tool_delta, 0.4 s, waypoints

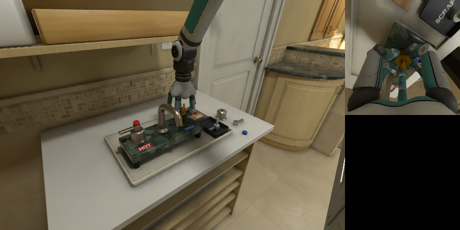R 38 357 617, -1 100 0, 19 0 -98, 29, tips 0 -23 145, 26 -10 146, 14 19 145, -12 16 146, -19 -6 146. Base. Camera 469, 0 51 86, 100 0 0

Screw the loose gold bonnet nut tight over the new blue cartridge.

R502499503501500589485t500510495i481506491m492484491r509488492l513504493 B500500500
